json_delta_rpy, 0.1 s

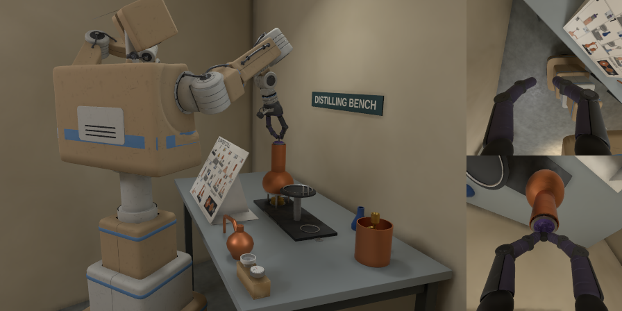R 540 -261 304, 33 -10 -94, 30 96 0, 9, tips 0 -14 146, 0 12 146. L 406 279 351, 0 0 -100, 0 -100 0, 26, tips 0 22 146, 0 -21 147. Base. Camera -797 -835 525, 84 50 -21, 51 -86 -1

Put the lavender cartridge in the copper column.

{"right": {"position": {"x": -0.5, "y": -0.7, "z": -2.3}, "grip": 0.00}}
